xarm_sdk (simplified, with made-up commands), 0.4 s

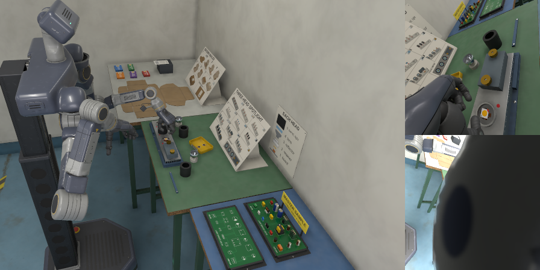R 211 -231 367, 0 0 -100, 68 73 1, 96, tips 15 -12 123, 21 106 124, 4 106 125, -13 107 122, -28 104 102. L 492 191 84, 0 0 -100, -66 75 0, 17, tips 17 -24 106, 17 -69 108, 7 -44 74, -10 -40 66, -21 -39 59. Base. Camera 163 -1233 1106, 29 77 -57, 95 -31 7
right.set_servo_cartesian([211.1, -231.3, 366.9, 179.7, 0.0, 137.3])
right.set_gripper_position(850)
right.move_thumb(15.0, -12.1, 123.0)
right.move_index(21.1, 105.7, 124.2)
right.move_middle(4.0, 106.3, 125.3)
right.move_ring(-12.5, 106.7, 121.6)
right.move_little(-28.1, 104.4, 102.2)
left.set_servo_cartesian([492.4, 190.7, 84.0, 179.9, 0.1, -138.3])
left.set_gripper_position(150)
left.move_thumb(17.1, -24.3, 106.2)
left.move_index(17.1, -68.8, 107.7)
left.move_middle(6.5, -43.6, 73.7)
left.move_ring(-9.6, -40.5, 66.1)
left.move_little(-21.4, -39.2, 59.2)
base.move(0.0, 0.0, 0.0)

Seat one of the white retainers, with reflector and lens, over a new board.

right.set_servo_cartesian([211.2, -231.5, 366.9, 179.7, 0.0, 137.3])
right.move_thumb(14.9, -12.0, 123.1)
right.move_index(21.1, 105.6, 124.3)
right.move_ring(-12.6, 106.7, 121.6)
left.set_servo_cartesian([492.4, 190.6, 83.8, 179.9, 0.0, -138.4])
left.set_gripper_position(381)
left.move_thumb(19.1, -6.2, 123.4)
left.move_index(18.1, -91.2, 125.3)
left.move_middle(4.5, -53.5, 106.0)
left.move_ring(-10.6, -41.5, 91.1)
left.move_little(-20.4, -36.2, 74.2)
base.move(0.1, -0.2, 0.0)
